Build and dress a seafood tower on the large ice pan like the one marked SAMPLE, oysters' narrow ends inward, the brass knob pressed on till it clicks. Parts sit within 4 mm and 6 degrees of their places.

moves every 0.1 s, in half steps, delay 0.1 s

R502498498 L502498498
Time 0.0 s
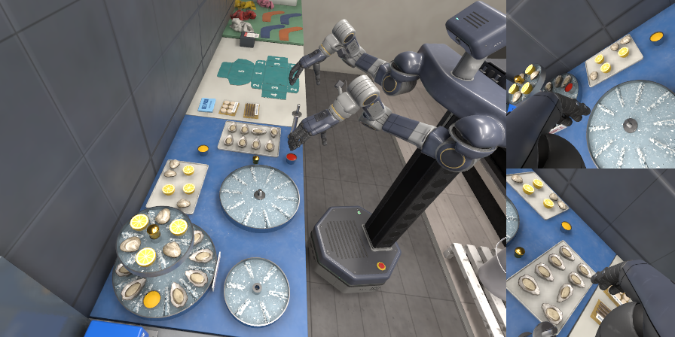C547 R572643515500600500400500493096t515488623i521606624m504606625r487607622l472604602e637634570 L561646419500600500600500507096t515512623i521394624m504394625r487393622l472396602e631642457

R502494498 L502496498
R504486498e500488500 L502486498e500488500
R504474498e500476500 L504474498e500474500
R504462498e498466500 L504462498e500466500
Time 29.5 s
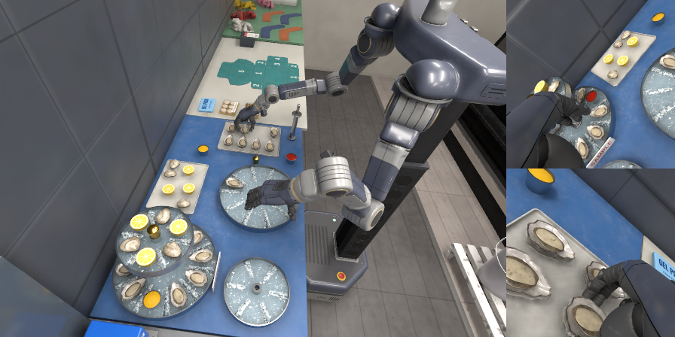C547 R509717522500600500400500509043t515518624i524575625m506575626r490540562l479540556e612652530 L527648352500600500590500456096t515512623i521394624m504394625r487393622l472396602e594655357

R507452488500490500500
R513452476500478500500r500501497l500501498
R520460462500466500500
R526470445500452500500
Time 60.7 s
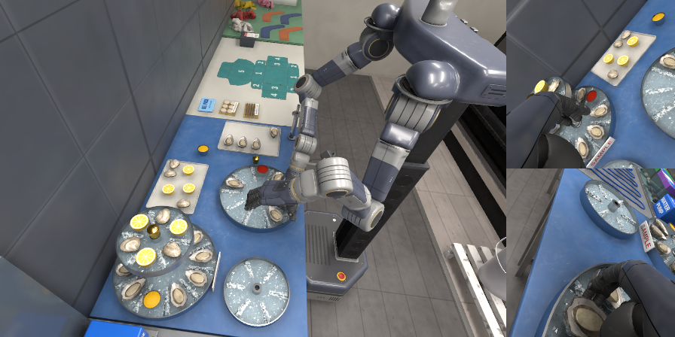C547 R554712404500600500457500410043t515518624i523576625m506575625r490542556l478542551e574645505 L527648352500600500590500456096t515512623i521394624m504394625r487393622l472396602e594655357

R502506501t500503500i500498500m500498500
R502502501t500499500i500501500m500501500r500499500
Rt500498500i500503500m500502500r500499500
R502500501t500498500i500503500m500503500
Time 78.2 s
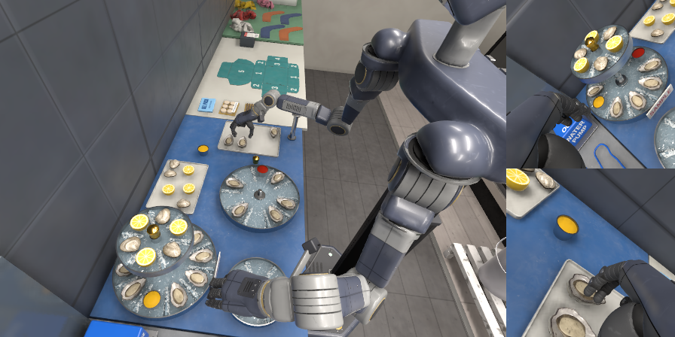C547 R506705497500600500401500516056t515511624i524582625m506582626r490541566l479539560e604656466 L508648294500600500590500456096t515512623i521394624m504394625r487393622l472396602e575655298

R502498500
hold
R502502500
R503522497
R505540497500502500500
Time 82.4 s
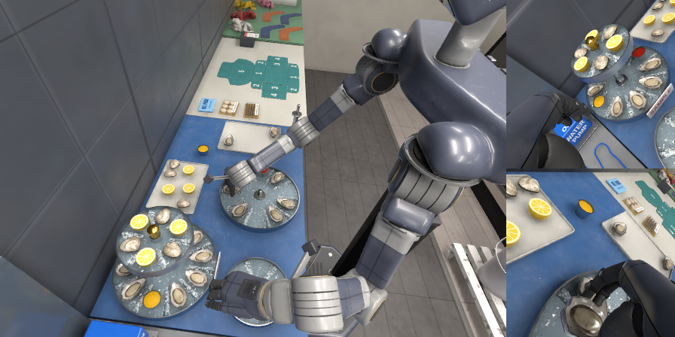C547 R496702411500600501480499598043t515517624i524575625m507575625r490542556l478541551e560650436 L508648293500600500590500456096t515512623i521394624m504394625r487393622l472396602e575655299

hold
hold
R499524504500502500500
R497546507500504500500
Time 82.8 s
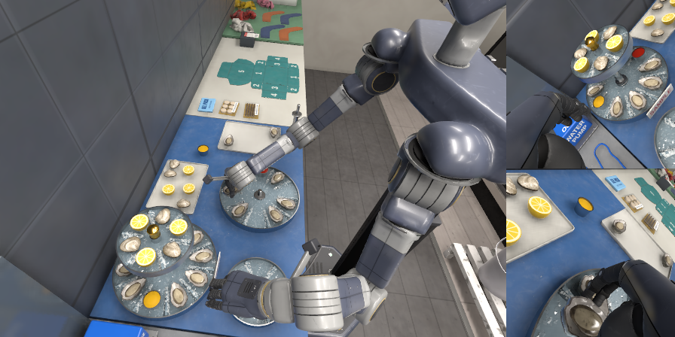C547 R496702411500600500482500598043t515517624i524575625m507575625r490542556l478541551e560649436 L508648293500600500590500456096t515512623i521394624m504394625r487393622l472396602e575655299

R499544504
R500532502
R502522501t502512498r499501499l500501499
R504514501t501509499i499495499m500495499
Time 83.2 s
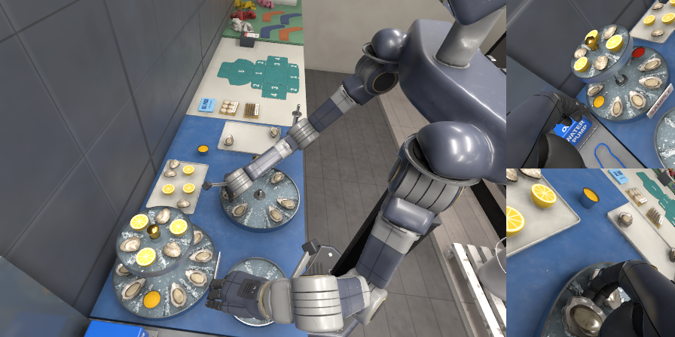C547 R495711411500600500483500599043t515517624i524575625m507575625r490542556l478541551e560649434 L508648293500600500590500456096t515512623i521394624m504394625r487393622l472396602e575655299

R502508501t500503500i500498500m500498500r501500500l500500501
Rt499499500i500501500m500501500r501499501l500499501
Rt500498500i500502500m500502500
Rt500497500i500504500m500504500
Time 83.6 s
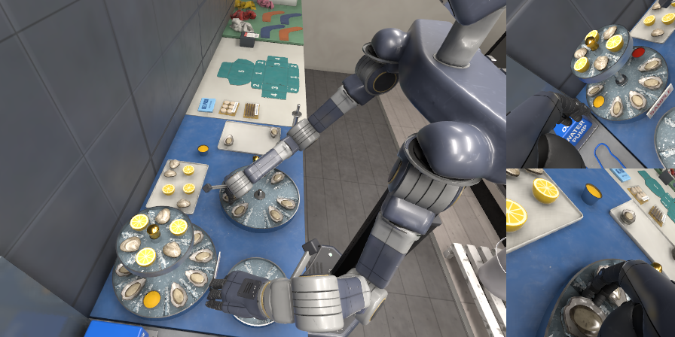C547 R496714411500600500483500599045t515515624i524576625m507576625r491542556l478541552e560649433 L508648293500600500590500456096t515512623i521394624m504394625r487393622l472396602e575655299

Ri500503500
Rt500499500m500503500r500500502l501500501
Rr500498503l500500503
R502492501r499499505l500499503
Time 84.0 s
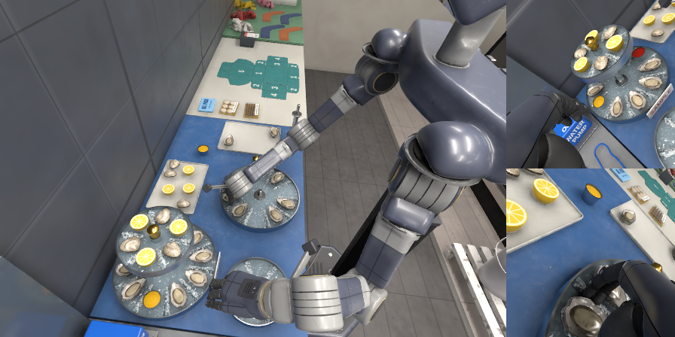C547 R495714411500600500483500599051t515513624i524580625m507580625r491542558l478541552e560649433 L508648293500600500590500456096t515512623i521394624m504394625r487393622l472396602e575655299

R503482503l501497504
R503466505i499500500r500500502l501498503
R503456512500498500500t500498500i499503500m500502500r500500502l501499503
R501454529500488500500r500500502
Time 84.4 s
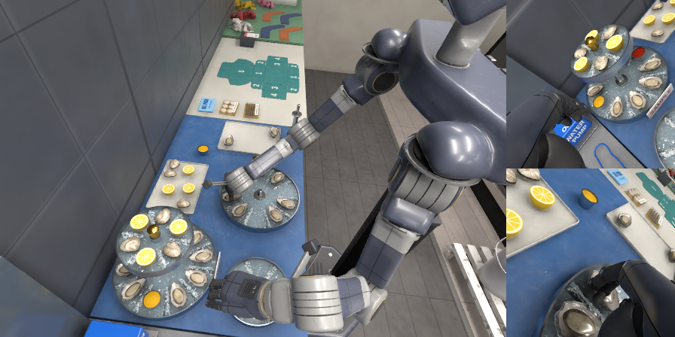C547 R496709412500600500483500599051t515513624i524580625m507580625r490540562l479538557e560650434 L508648293500600500590500456096t515512623i521394624m504394625r487393622l472396602e575655299

R497456550500480500500i500502500r500500502
R497466575500470500500r500500502l500500501e535514562
R495478594500462500500r500500502
R495486602500458500500l500501501
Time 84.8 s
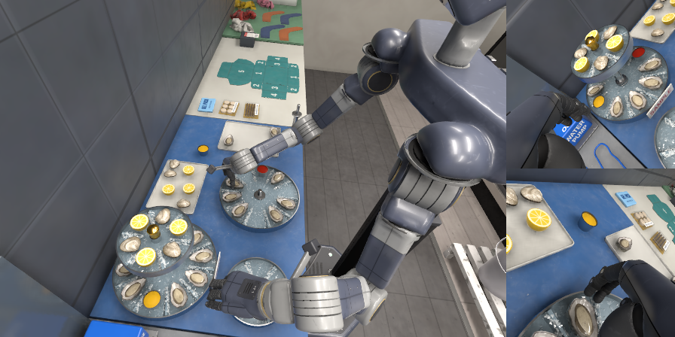C547 R495700425500600500465500594055t515512624i523582625m507582625r490540565l479538559e566652444 L508648293500600500590500456096t515512623i521394624m504394625r487393622l472396602e575655299

R494490606500458500500
R494494606500458500500
R494496606502456501500e565510532
R495500608502456501500e556506530
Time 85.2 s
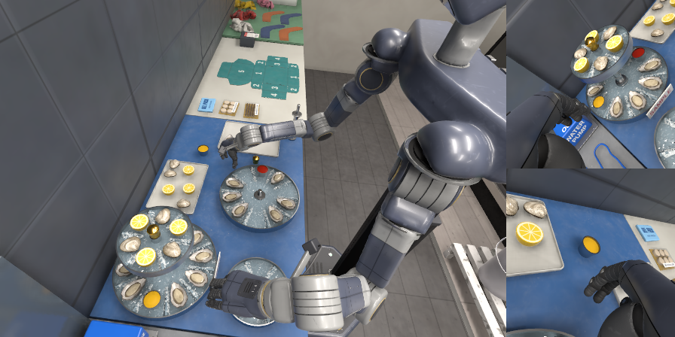C547 R493698445500600499440501580055t515511624i524582625m507582625r490540566l479539559e582657455 L508648293500600500590500456096t515512623i521394624m504394625r487393622l472396602e575655299

R497506608500458500500e544500529
R495508608500456500500
R494512606500456500500
R494516606500456502500
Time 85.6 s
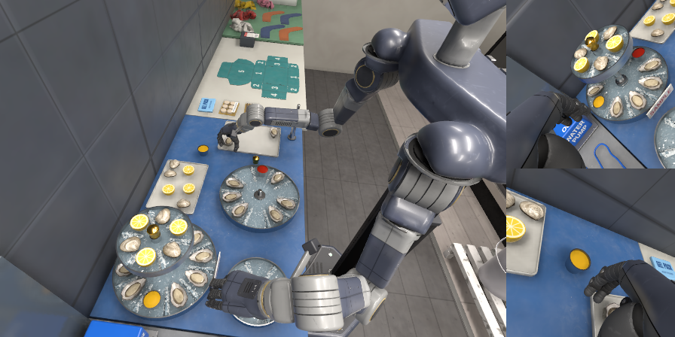C547 R491700469500600500417501555055t515511624i524582625m507582625r490540566l479539559e592657462 L508648293500600500590500456096t515512623i521394624m504394625r487393622l472396602e575655299

R496518604500458502500e503468563
R497516593502462500500
R496514579502468500500
R498510552500478502500
